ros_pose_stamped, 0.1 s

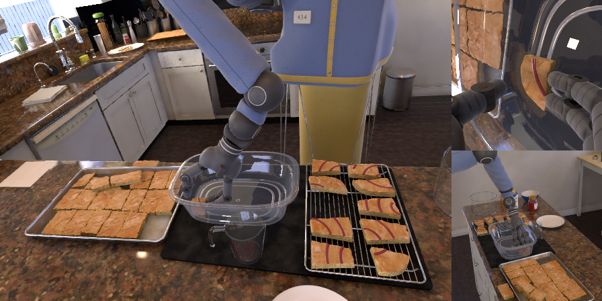R 780 -149 64, 29 -51 -81, -39 71 -58, 49, tips 0 -37 176, 15 35 178, -15 35 178. Base. Camera 1229 298 615, -67 -49 -55, -50 85 -15
pose: {position: {x: 0.7797, y: -0.1489, z: 0.0638}, orientation: {x: -0.237, y: 0.922, z: -0.296, w: 0.080}}
gripper: {position: 0.0494}
thumb: {thumb_x: 0.0000, thumb_y: -0.0367, thumb_z: 0.1764}
index: {index_x: 0.0152, index_y: 0.0353, index_z: 0.1784}
middle: {middle_x: -0.0152, middle_y: 0.0351, middle_z: 0.1778}
base: {forward: 0.0000, left: 0.0000, turn_left: 0.000}

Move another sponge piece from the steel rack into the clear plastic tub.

pose: {position: {x: 0.7779, y: -0.1424, z: 0.0891}, orientation: {x: -0.239, y: 0.931, z: -0.266, w: 0.070}}
gripper: {position: 0.0511}
thumb: {thumb_x: 0.0000, thumb_y: -0.0387, thumb_z: 0.1763}
index: {index_x: 0.0152, index_y: 0.0373, index_z: 0.1783}
middle: {middle_x: -0.0152, middle_y: 0.0377, middle_z: 0.1778}
base: {forward: 0.0000, left: -0.0001, turn_left: 0.000}
